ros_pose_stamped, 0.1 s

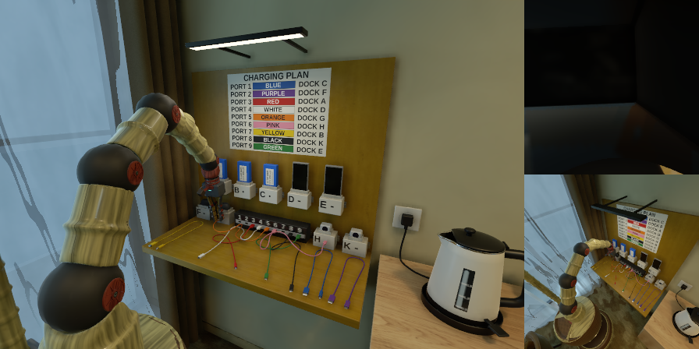R 722 201 52, 16 -1 -99, -2 -100 0, 11. Base. Camera -181 -457 552, 87 42 -26, 43 -90 0
pose: {position: {x: 0.7220, y: 0.2009, z: 0.0518}, orientation: {x: 0.996, y: -0.011, z: 0.083, w: 0.003}}
gripper: {position: 0.0110}
base: {forward: 0.0000, left: 0.0000, turn_left: 0.000}

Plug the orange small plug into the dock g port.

pose: {position: {x: 0.7290, y: 0.2001, z: 0.0517}, orientation: {x: 0.996, y: -0.012, z: 0.093, w: 0.003}}
gripper: {position: 0.0000}
base: {forward: 0.0001, left: 0.0000, turn_left: 0.000}
